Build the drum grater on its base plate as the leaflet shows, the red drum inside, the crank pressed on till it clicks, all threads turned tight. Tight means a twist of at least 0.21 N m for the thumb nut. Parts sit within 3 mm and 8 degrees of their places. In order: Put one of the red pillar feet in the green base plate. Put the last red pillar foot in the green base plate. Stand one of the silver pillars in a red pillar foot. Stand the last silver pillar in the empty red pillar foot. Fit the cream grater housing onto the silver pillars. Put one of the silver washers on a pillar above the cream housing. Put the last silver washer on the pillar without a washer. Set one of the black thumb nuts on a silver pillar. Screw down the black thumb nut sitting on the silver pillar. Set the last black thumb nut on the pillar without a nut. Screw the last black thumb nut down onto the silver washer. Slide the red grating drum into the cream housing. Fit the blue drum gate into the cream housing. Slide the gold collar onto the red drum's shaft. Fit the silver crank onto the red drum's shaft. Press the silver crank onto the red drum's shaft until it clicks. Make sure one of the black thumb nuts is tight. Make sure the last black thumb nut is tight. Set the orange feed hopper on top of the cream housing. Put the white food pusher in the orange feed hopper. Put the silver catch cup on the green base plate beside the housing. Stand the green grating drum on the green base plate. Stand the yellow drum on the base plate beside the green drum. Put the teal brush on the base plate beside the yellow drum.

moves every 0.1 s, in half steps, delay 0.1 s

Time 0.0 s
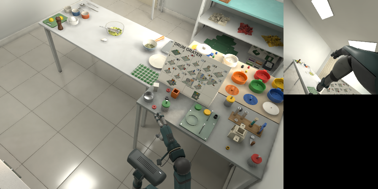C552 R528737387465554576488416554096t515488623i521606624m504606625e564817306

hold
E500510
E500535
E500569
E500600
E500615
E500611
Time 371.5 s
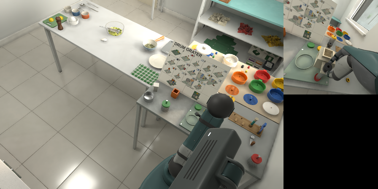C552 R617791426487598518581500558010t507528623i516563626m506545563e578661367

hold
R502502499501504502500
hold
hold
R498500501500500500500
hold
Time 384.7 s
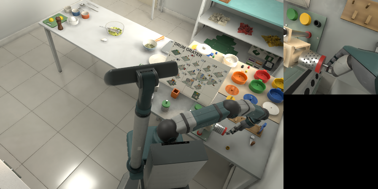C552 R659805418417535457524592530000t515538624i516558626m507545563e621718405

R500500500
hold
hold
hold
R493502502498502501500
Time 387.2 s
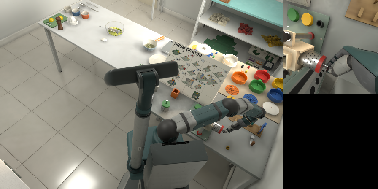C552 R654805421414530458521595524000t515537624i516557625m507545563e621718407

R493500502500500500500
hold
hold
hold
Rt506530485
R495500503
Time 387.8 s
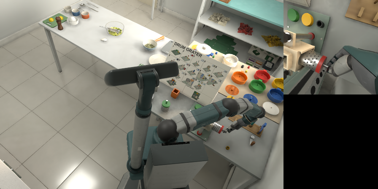C552 R654804421414530458521595524000t513537624i516557625m507545563e620718407

hold
R496502501
hold
R496504499
Rt508530486
R494502498
R492500498
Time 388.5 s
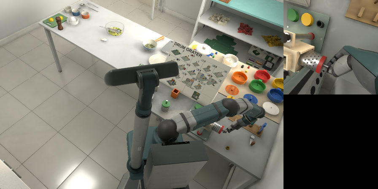C552 R654805421414530458521595524000t513537624i516557625m507545563e621719408

R492498498
hold
R494498500
R496500501
hold
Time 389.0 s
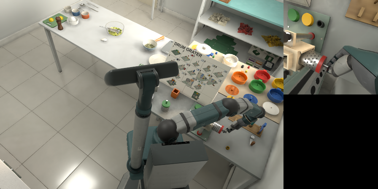C552 R654804421414530458521595524000t514537624i516557625m507545563e620718407

R496504501
hold
hold
hold
R494498500
R496496501
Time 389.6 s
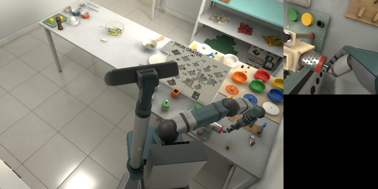C552 R654805421414530458521595524000t514537624i516557625m507545563e621718407

R495498503
R497502503
R499504504
R497506503
R496504501
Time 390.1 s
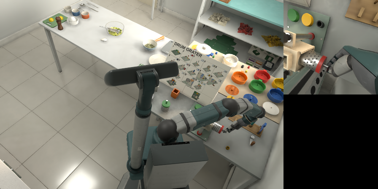C552 R654805421414529458521595524000t514537624i516557625m507545563e621719408

R494504498t509530486i507469484
R492502498
R492500498
R492498498
R492498498
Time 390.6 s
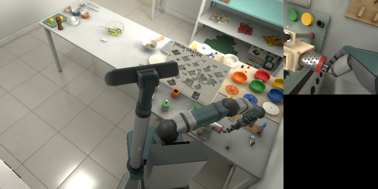C552 R654805421414530458521595524000t514537624i516557625m507545563e621718407

R494498500
R495498503
R495502503
hold
R496504501
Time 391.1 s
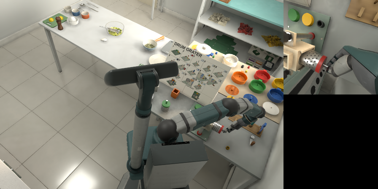C552 R654804421414530458521595524000t515537624i516557625m507545563e620718407

hold
hold
hold
R499502498
R504502495
R505500495501500502500
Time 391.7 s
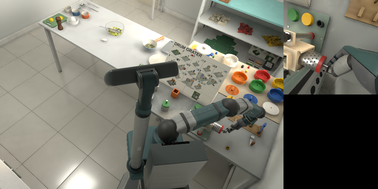C552 R654805421414529458521595524000t515537624i516557625m507545563e621719407

R505500497501498504500
R505502497503496505500
R504502499503496505500
R502500499
hold
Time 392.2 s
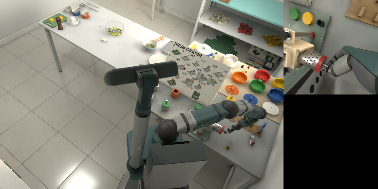C552 R655805420414527456517595526000t516537624i516557625m507545563e622723407

hold
hold
R499500502501496502500
R498500501503494503500
R498498501
hold
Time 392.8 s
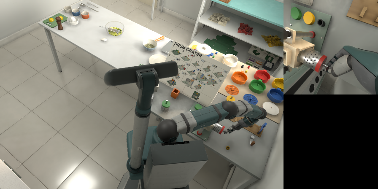C552 R655805420415526455515595527000t517537624i516557625m507545563e622724407

hold
hold
R502500501501496504500
R502500501504492507500
hold
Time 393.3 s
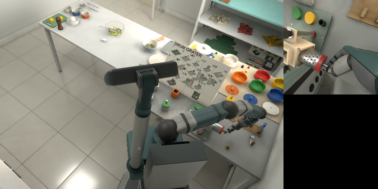C552 R655804420415526454514595528000t517537624i516557625m507545563e622725407

R498500501501498502500t504530486
hold
hold
hold
R502500501498500508500
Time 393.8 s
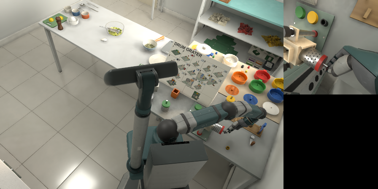C552 R655804420416524452510595530000t517537624i516557625m507545563e622727407

R502502501496500514500
R502506501495500517500
R500504500495498517500
hold
R496500499499500504500t502530486
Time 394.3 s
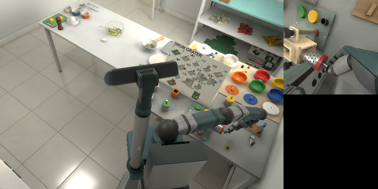C552 R656805420414514451500596527000t518537624i516557625m507545563e622742408

R498498499
hold
hold
hold
hold
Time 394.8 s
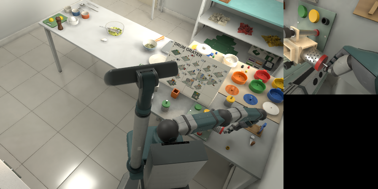C552 R655805420414512450498596526000t518537624i516557625m507545563e622744408

R498496501
R498494501
hold
R500498500t501530486i507469483
hold
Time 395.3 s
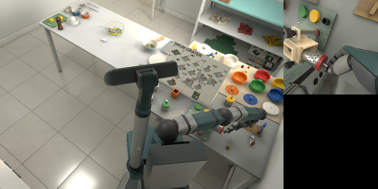C552 R655804420414512450498597526000t518537624i516557625m507545563e622743408

hold
hold
hold
hold
R499502502
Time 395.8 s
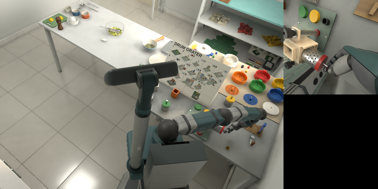C552 R655804420414512450498597526000t517537624i516557625m507545563e622743408

R499504504
hold
hold
Rt500530486
hold
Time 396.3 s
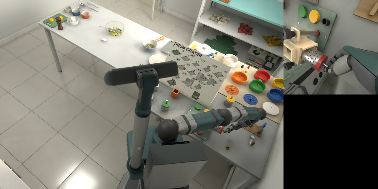C552 R655805421414512450498597526000t517537624i516557625m507545563e622744408

hold
R495500503500498500500
R492500506
R492500508500498500500
R494500507500498500500
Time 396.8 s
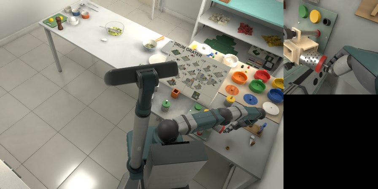C552 R654805421415512449498597526000t514537624i516557625m507545563e622742409

hold
Rt506529487
R495498503
hold
R498498501
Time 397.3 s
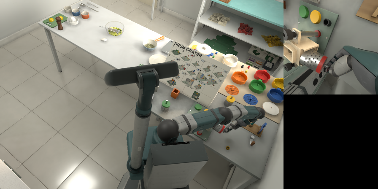C552 R654805422415512449498597526000t512537624i516557625m507545563e622741409

R503498497
R508498492500502500500
R508498492501504496500
R505498491503504490500
R500496492504504487500
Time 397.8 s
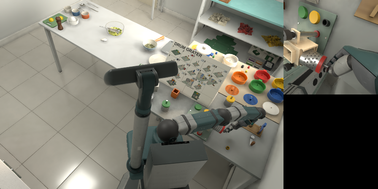C552 R655805422414513450500597526000t514537624i516557625m507545563e622743409

R500496494504504487500
R499496496502504486500
R501498496502504486500t506530486
R501496496502504484500
R499496496504504486500
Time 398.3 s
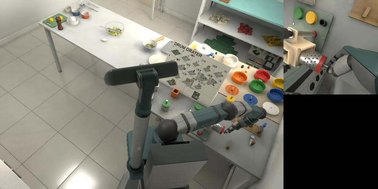C552 R655805420415524453512595528000t514537624i516557625m507545563e622726407

R499496496503502490500
hold
hold
hold
R500500500
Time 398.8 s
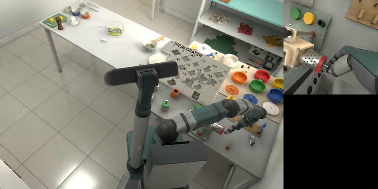C552 R655804419416531455519594529000t514537624i516557625m507545563e621719407

hold
hold
R498496506
R495494509500498500500
hold
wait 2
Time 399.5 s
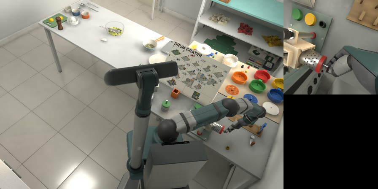C552 R655804421417531454519594529000t514537624i516557625m507545563e621719407

hold
hold
hold
R501498502t507530486
R501498504499498502500
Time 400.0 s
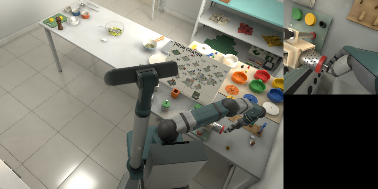C552 R655804421417531454519594529000t514537624i516557625m507545563e621719407

R499498504
hold
hold
hold
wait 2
R501502498503498497500
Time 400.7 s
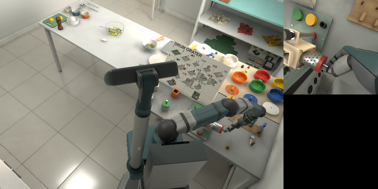C552 R655803421417530454518594529000t516536624i516556625m507545563e621720408

R499506496506494493500
R497508495508492492500
R497508495508494494500
R499510496502498499500
R502512499498502506500
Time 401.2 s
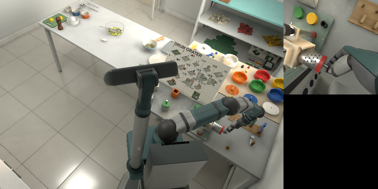C552 R655806420420536452521591535000t515536624i516556625m507545563e620716407

R504512499495504509500
R502512499494504509500
R502512499494504509500
R502512501494504509500
R502516501495502511500
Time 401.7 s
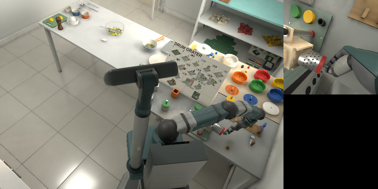C552 R656808420416528453515594530000t513537624i516556625m507545563e622724407

R502518501495502511500
R502518501495502511500
R500516500495502511500
Rt510530486
R498504499
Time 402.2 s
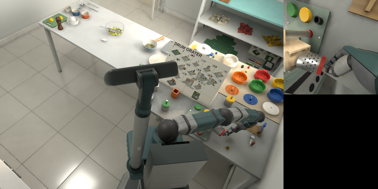C552 R656812420413518453506596526000t512537624i516556625m507545563e622741407

hold
hold
hold
R497500503499500502500
R495498505498500501500t512530486
R492498506498500501500
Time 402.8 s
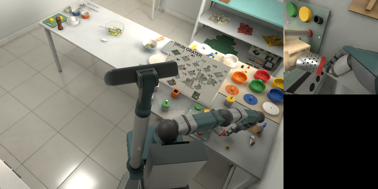C552 R656812419413517453506597525000t512537624i516556625m507545563e622744407

R494498507498500501500
R492500506
R494500507498500501500
R495498505
hold
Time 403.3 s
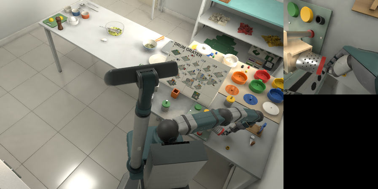C552 R654812421413515453504597523000t513537624i516556625m507545563e622743408

R499500502t512531486i506470484
hold
hold
hold
R499496502501500496500
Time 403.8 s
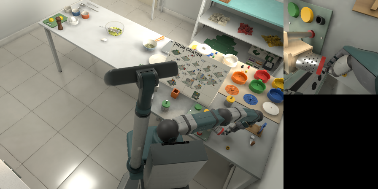C552 R654812421413515453504597523000t513537624i517556625m507545563e622743408

R497492503502500492500
R497488503503500490500t513531485
R497490503503500490500
R498490501503500490500
R498490501503500488500
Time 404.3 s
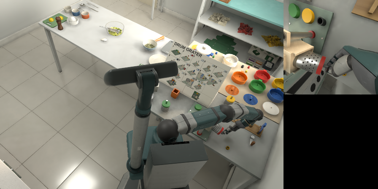C552 R653810421414520453509596525000t514537624i517556625m507545563e622734409

R498490501503500488500
R497490503503500490500
R495490503503500490500
R495490503503500488500
R495490503503500488500
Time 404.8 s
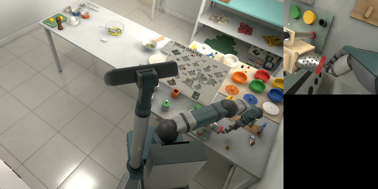C552 R653808422416529454517595527000t514536624i517556625m507545563e621722409

R495490505503500490500
R495492505503500490500
R495492505503500490500
R493492504502500492500
R493492504502500492500
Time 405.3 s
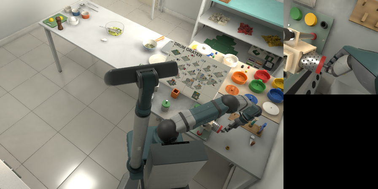C552 R652806423419537455526592530000t515536624i517556625m507545563e618712408

R492494506502500494500
R492496506
R492496508501498498500
R492498506
hold
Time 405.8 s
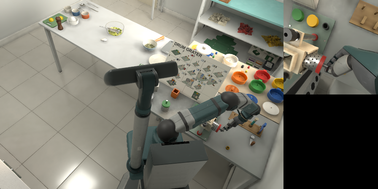C552 R650805424421541454529590531000t516536624i517556625m507545563e616707409

R499500502
hold
R499500502
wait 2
R489502509496500505500
R479502517491502512500
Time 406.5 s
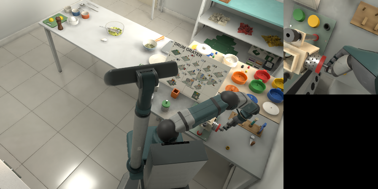C552 R649805424421541454529590531000t516536624i517556625m507545563e616706409

R473504522488502515500
R475504522487502517500
R476504520485502517500
R477504516486504515500
R479504515486502513500
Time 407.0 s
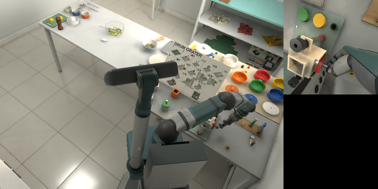C552 R643805429416524452516597520000t516536624i517556625m507545563e617714414

R482504514489502511500
R484502512492502508500
R489502509493500504500t507525490i504478490
R493502504497500503500t502509497i501492497
Rt500499500i500501500
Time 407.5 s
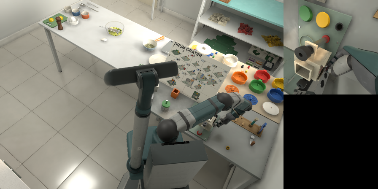C552 R639805432414513451509599512000t517536625i516556625m507545563e617720418

Rt501497500i500503500
Rt501495500i500505500
R500498500t500494500i500507500m500501503
Ri499506500m500499504
Rt498498500i499503500m500499508
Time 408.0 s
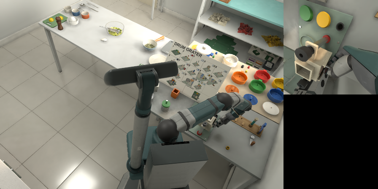C552 R638805432414513451508599512009t517530625i516562625m507545564e617720418

R500500500t498501500m500500505
Rm499501504
Rm499500502
Rm500500502
Rm500500502
R502500499501500498500m500500502
R518498488507500496500
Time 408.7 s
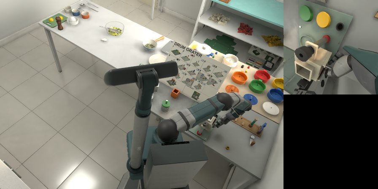C552 R638805432414513451508599512009t515530625i515564625m506544572e617720418

R535496478513500491500
R547490488510500492500m500500501
R550484505505500495500
R552476522
R553466527
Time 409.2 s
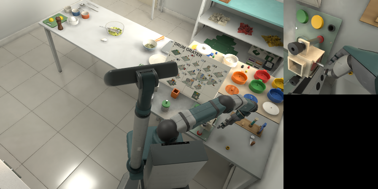C552 R647803430415521452513597518009t515530625i515564625m506544574e618722415

R540460519
R516456509
R490456497
R472462488
R469474485
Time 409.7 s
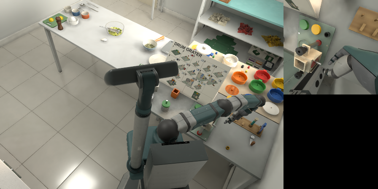C552 R655794434415521452514597519009t515530625i515564625m506544574e619729415

R482486491
hold
R500500500
hold
hold
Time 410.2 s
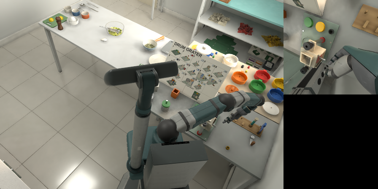C552 R651790432415521452514597519009t515530625i515564625m506544574e618718414

B497500502
B489500505
B480500509
B479500510
hold
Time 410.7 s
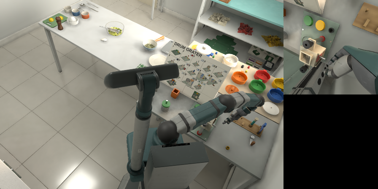C552 R650790429415521451513597519009t515530625i515564625m506544574e618718411

hold
hold
hold
hold
hold
